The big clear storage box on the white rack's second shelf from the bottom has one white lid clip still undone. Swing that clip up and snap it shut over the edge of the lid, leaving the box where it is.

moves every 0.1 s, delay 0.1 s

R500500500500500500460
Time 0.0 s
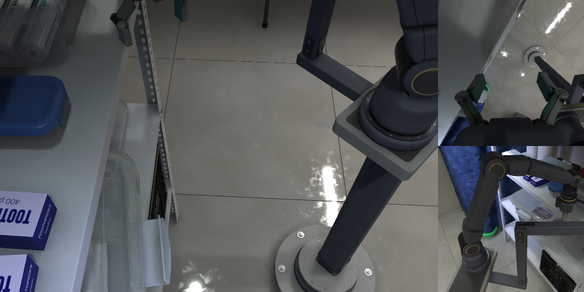C554 R474621398497600504581500559096e543539375

R504500497500498500460
R510500493500495500460
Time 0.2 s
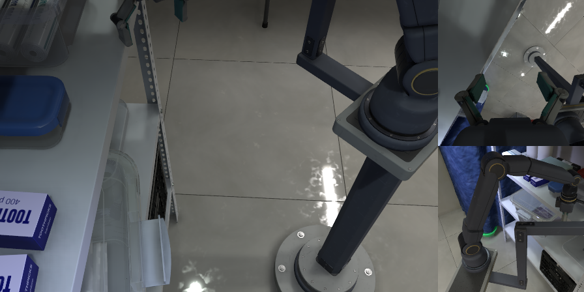C554 R475621397497600504580500560096e543539375

R518502486500491501500
R525504479500487503500
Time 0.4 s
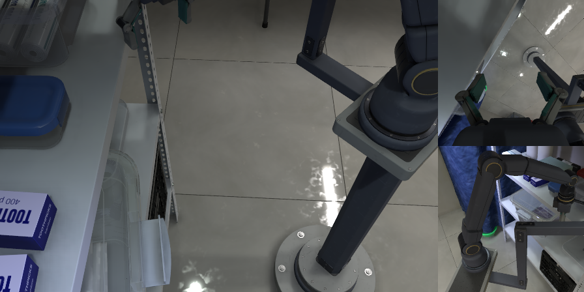C554 R478622394496600504576500565090e547537374

R526507472500484504460
R524509467501483505460
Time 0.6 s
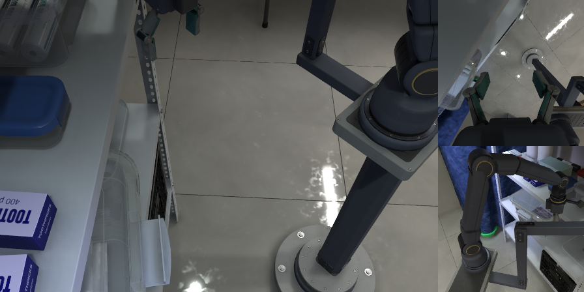C554 R484623388492600503567503574074e555534372

R521512465501484506460
R518514463501484506460
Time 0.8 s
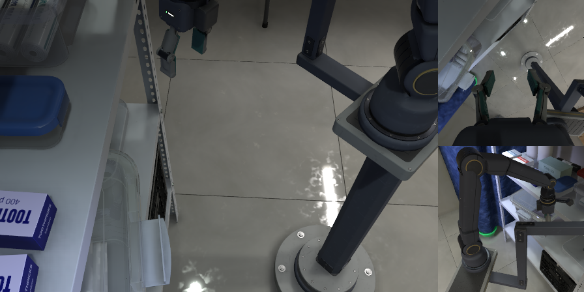C554 R489626380487599503557505582055e561533370

R515516460501484507460
R512518459501485508460
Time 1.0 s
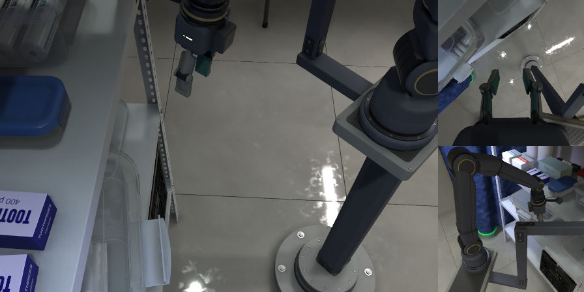C554 R493629371481598502546507589037e565532369

R509519458501485509463
R506520459502486510500
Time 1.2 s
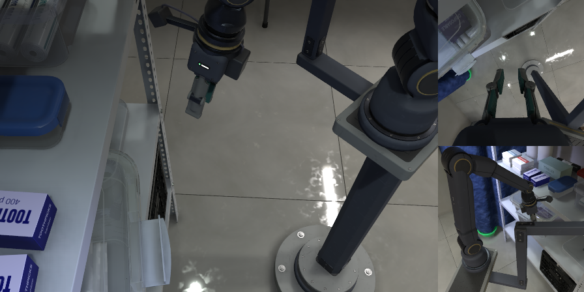C554 R495634362474597501535508593019e567532368

R504521461503487510500
R502520464503488509500
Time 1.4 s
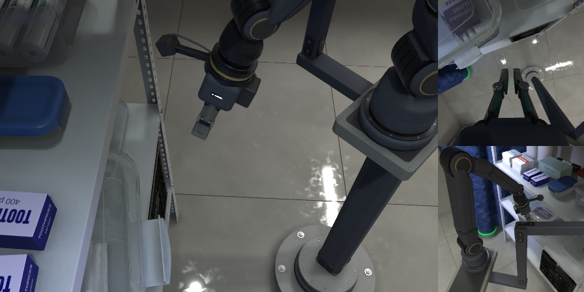C554 R496638353466594501524508597001e566532366

R501518468502490508500
R501513477501493507500
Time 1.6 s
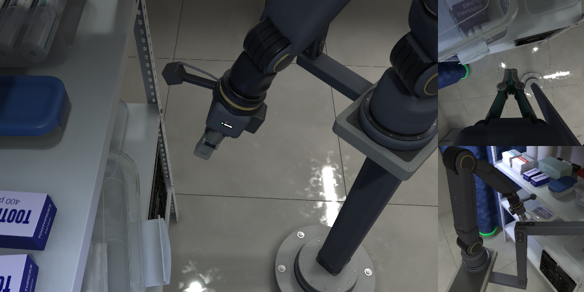C554 R496643346461592500516507598000e563532363

R500509485500496505500
R499508488501497504500
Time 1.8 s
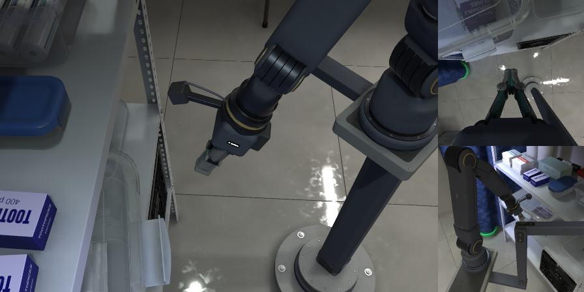C554 R496645342457590498512508599000e561533360

R499508489501497504500
R499507489501497504500
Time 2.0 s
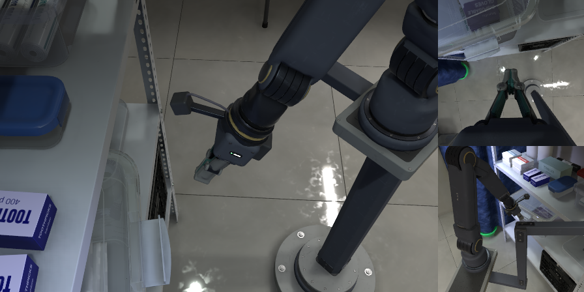C554 R496646340455589498510507599000e561533358

R499507489501497504500
R499509487502496505500
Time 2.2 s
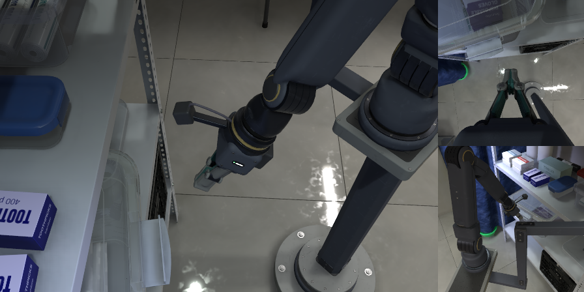C554 R496648337452588498506506600000e560535352

R499511485502495507500
R498511483501495508500
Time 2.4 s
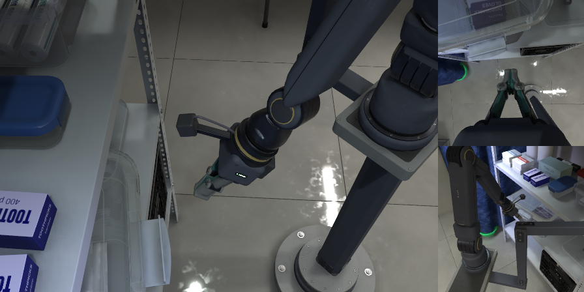C554 R496650335449586498503504600000e559535351

R497512482501495508500e484509485
R497514481502494509500
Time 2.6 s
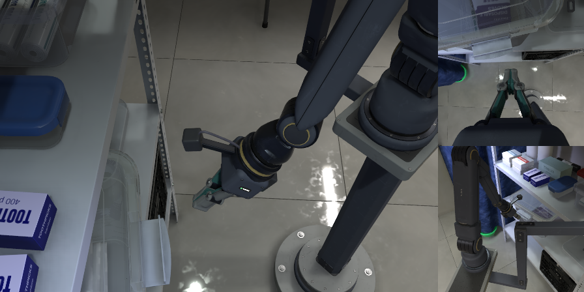C554 R495654330443582496498503600000e553538347

R497516479502494511500
R498514484501496510500
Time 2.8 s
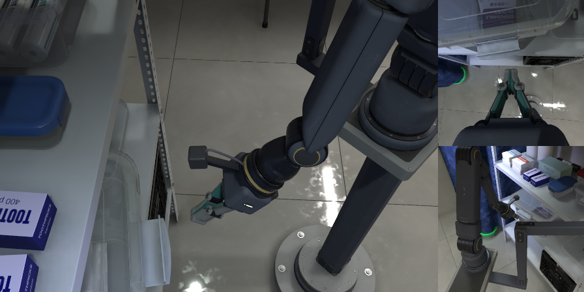C554 R495657326436577495493501600000e548542341

R499508491501498506500
R499503496500499503500
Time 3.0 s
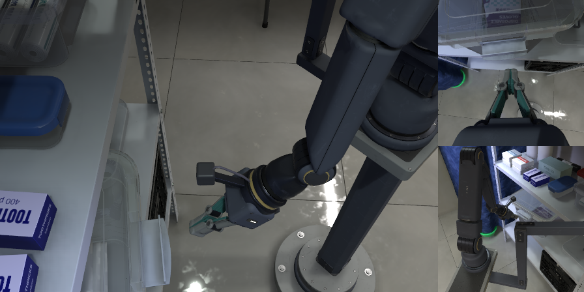C554 R494659323433574495492500600000e546545337

R499501499
hold
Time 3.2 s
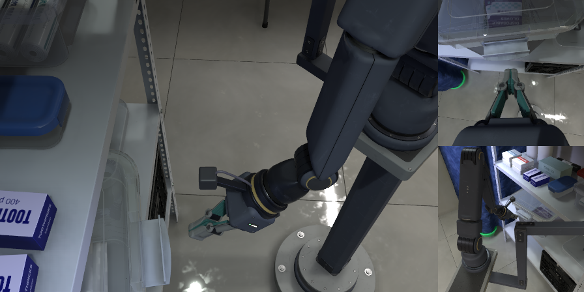C554 R494660323432573494491500600000e545545337

hold
R498508499
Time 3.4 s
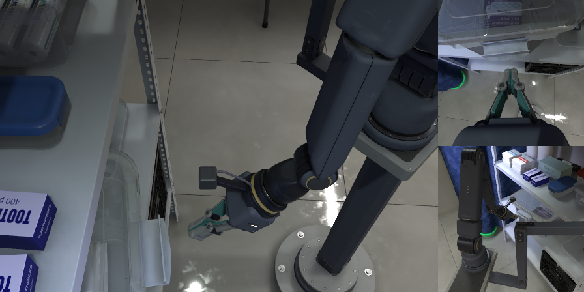C554 R494660323432573494491500600000e545545337

R494518497
R491525496
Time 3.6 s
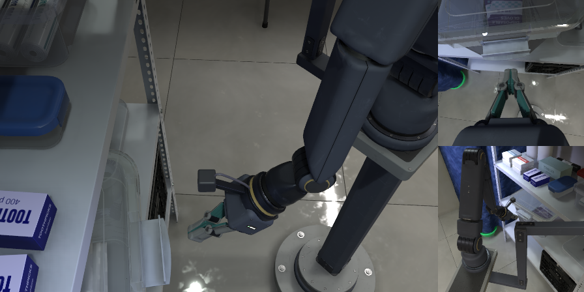C554 R493664322432573494491500600000e541548334

R490529496500501500500
R487527496
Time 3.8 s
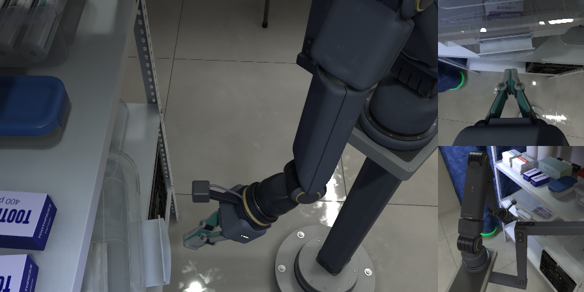C554 R491670322432573495492500600000e536554331

R484521496
R484511497
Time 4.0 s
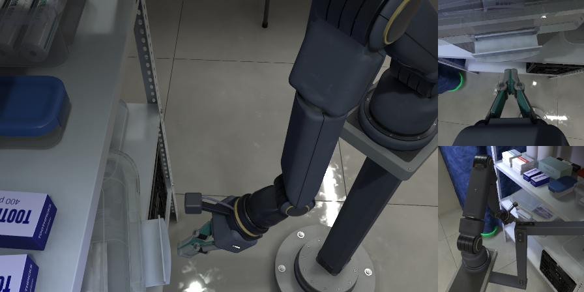C554 R487675321432573495492500600000e531559329

R486502498
R490491499
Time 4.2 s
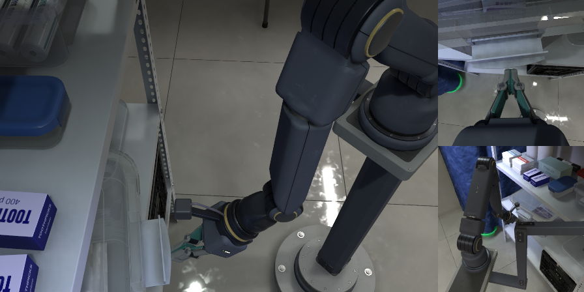C554 R484676320432573495492500600000e530560329

R495483500
R501482500
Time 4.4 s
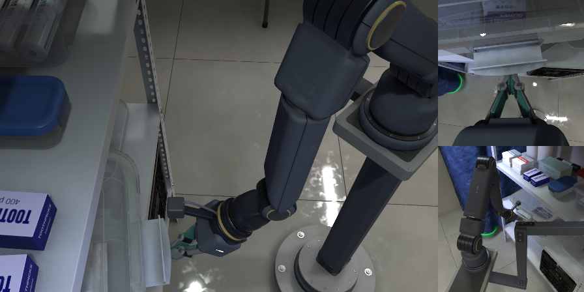C554 R483673320432573495492500600000e531559330

R502483501
R503484501
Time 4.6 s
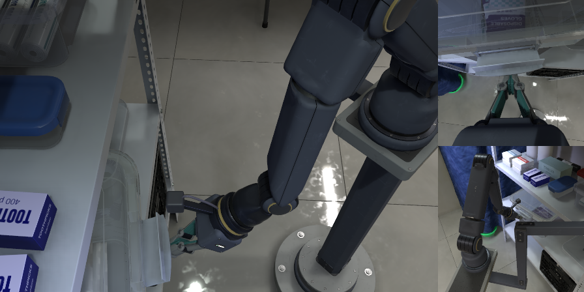C554 R483668320432573495492500600000e535554332

R502484500
R499484499
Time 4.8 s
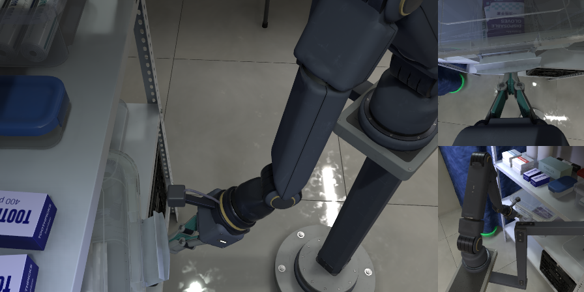C554 R484665320432573494492500600000e538551334

R495484499
R491486499
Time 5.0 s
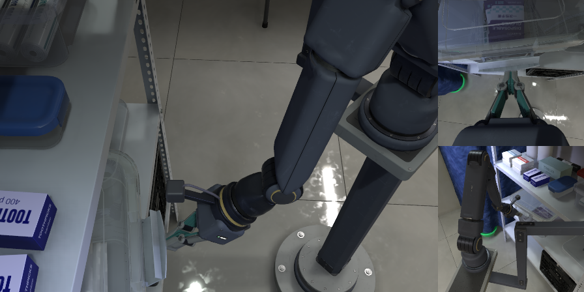C554 R483661320432573495492500600000e540548335

R490487499
R489490499
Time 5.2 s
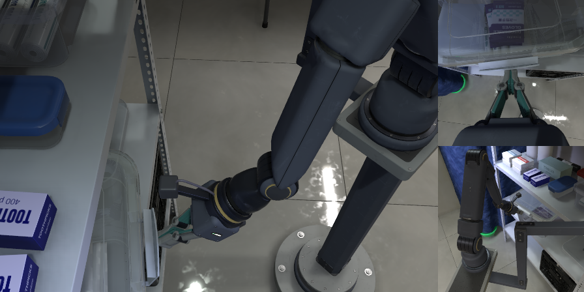C554 R481659320432573495492500600000e542547337

R489493498
R492496498
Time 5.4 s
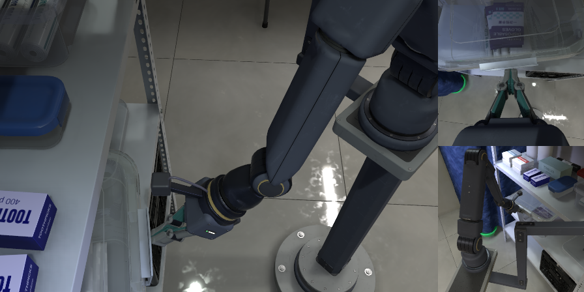C554 R478657319432573495492500600000e542547337

R498499500
hold
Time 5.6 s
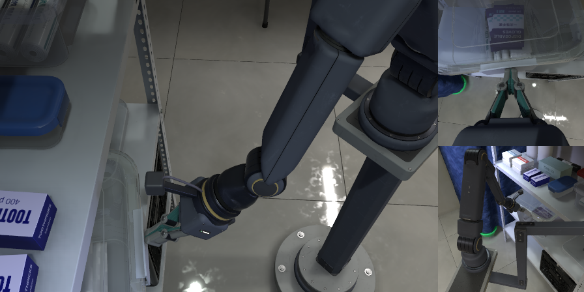C554 R478657319432573495492500600000e542547337

hold
R507498500500500498500
R516494501501500496540
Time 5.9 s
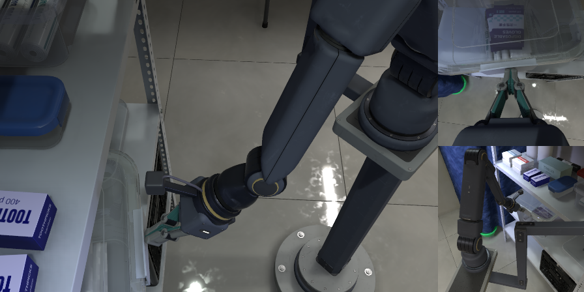C554 R479656319433574495492500600000e543546337

R528489502501500494540
R538486503500500493540
